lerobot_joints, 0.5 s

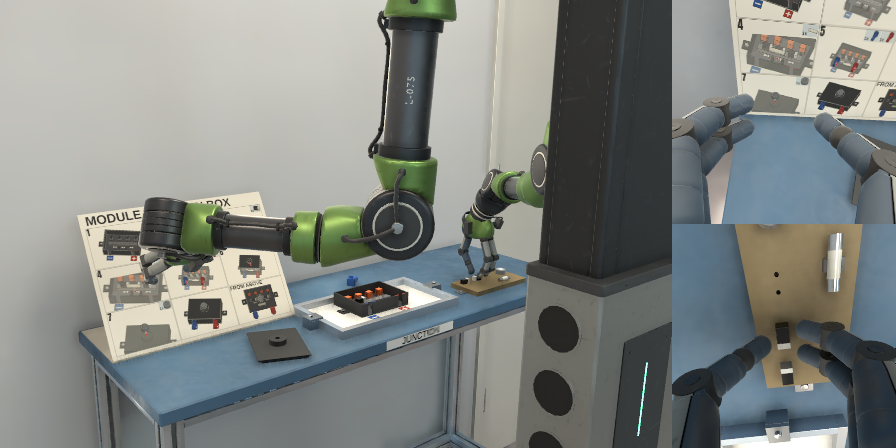R joints 30 10 70 24 -49 138, 515 -436 900, -5 0 -100, -100 -1 5, 20, tips 0 -19 145, 12 18 146, -12 18 146. L joints 47 -5 97 64 -95 25, 502 402 1060, 82 -3 -58, -3 -100 0, 50, tips 0 34 146, 12 -33 146, -12 -33 147. Torso joints 845. Base. Camera -616 861 1434, 78 -58 -24, -60 -80 0
{"right_j1.pos": 30.1, "right_j2.pos": 9.8, "right_j3.pos": 70.1, "right_j4.pos": 24.1, "right_j5.pos": -49.3, "right_j6.pos": 138.4, "right_grip.pos": 16, "right_thumb_x.pos": 0.0, "right_thumb_y.pos": -19.2, "right_thumb_z.pos": 145.0, "right_index_x.pos": 11.5, "right_index_y.pos": 18.4, "right_index_z.pos": 146.3, "right_middle_x.pos": -11.5, "right_middle_y.pos": 18.2, "right_middle_z.pos": 146.4, "left_j1.pos": 47.0, "left_j2.pos": -4.6, "left_j3.pos": 97.3, "left_j4.pos": 64.0, "left_j5.pos": -95.3, "left_j6.pos": 25.0, "left_grip.pos": 39, "left_thumb_x.pos": 0.0, "left_thumb_y.pos": 34.3, "left_thumb_z.pos": 145.5, "left_index_x.pos": 11.5, "left_index_y.pos": -32.7, "left_index_z.pos": 146.4, "left_middle_x.pos": -11.5, "left_middle_y.pos": -32.5, "left_middle_z.pos": 146.5, "t1.pos": 845.1, "forward.pos": 0.0, "left.pos": 0.0, "turn_left.pos": 0.0}

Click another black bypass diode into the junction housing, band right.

{"right_j1.pos": 30.2, "right_j2.pos": 10.5, "right_j3.pos": 67.5, "right_j4.pos": 24.8, "right_j5.pos": -47.7, "right_j6.pos": 137.2, "right_grip.pos": 16, "right_thumb_x.pos": 0.0, "right_thumb_y.pos": -18.8, "right_thumb_z.pos": 144.9, "right_index_x.pos": 11.5, "right_index_y.pos": 18.5, "right_index_z.pos": 146.3, "right_middle_x.pos": -11.5, "right_middle_y.pos": 18.1, "right_middle_z.pos": 146.4, "left_j1.pos": 47.0, "left_j2.pos": -4.6, "left_j3.pos": 97.4, "left_j4.pos": 64.0, "left_j5.pos": -95.3, "left_j6.pos": 25.0, "left_grip.pos": 40, "left_thumb_x.pos": 0.0, "left_thumb_y.pos": 34.5, "left_thumb_z.pos": 145.6, "left_index_x.pos": 11.5, "left_index_y.pos": -32.4, "left_index_z.pos": 146.5, "left_middle_x.pos": -11.5, "left_middle_y.pos": -32.3, "left_middle_z.pos": 146.5, "t1.pos": 845.1, "forward.pos": 0.0, "left.pos": 0.0, "turn_left.pos": 0.0}
